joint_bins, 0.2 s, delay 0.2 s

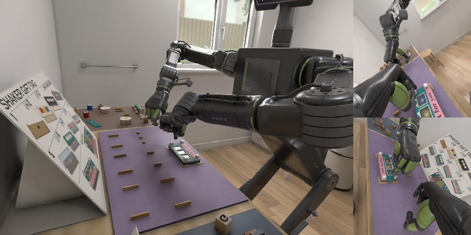R joints 113 60 -126 125 -108 36 -152, 419 -171 60, 1 0 -100, 71 70 0, 26, tips 17 18 107, 17 75 108, 6 44 74, -10 40 66, -22 39 59. L joints 81 32 -95 101 117 -36 -41, 400 -53 53, -8 -29 -95, 2 96 -30, 0, tips 21 -44 80, 17 -46 124, 6 -43 75, -10 -40 67, -22 -39 60. Torso joints 342. Base. Camera 683 567 345, -40 -86 -31, -91 40 5

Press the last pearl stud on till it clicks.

128 128 128 128 128 128 128 68 128 128 128 128 128 128 128 128 128 128 128 128 128 128 128 125 127 128 125 127 128 125 0 128 128 128 128 128 128 128 128 128 128 128 128 128 128 128 128 128 128 128
